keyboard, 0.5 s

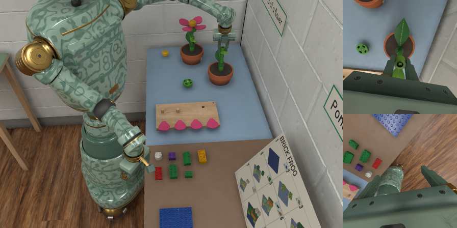R -157 970 623, -4 100 3, -55 0 -84, 110. L 245 968 1390, 2 100 5, 100 -2 -3, 26. Base. Camera 1896, -2 72 69, 100 3 0

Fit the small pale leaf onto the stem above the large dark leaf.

L> d1 f28 x10
